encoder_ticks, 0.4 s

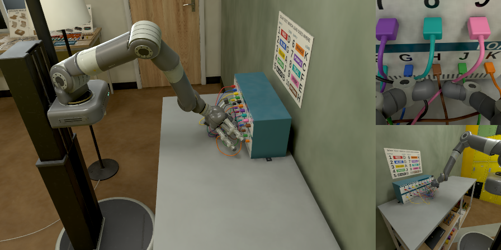R joints 26 61 33 112 32 -52 68, 749 12 85, 79 -4 -61, -9 -99 -5, 8, tips 0 -17 158, 30 124 158, 0 14 160, -30 124 157. Torso joints 890. Base. Camera 477 -1133 893, 3 83 -55, 100 -7 -5
2346,2742,2424,3324,2412,1458,2818,8,0,-17,158,30,124,158,0,14,160,-30,124,157,890,0,0,2048

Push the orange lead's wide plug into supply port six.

2340,2758,2419,3301,2407,1467,2813,9,0,-18,158,30,129,151,0,15,160,-30,124,157,889,0,0,2048
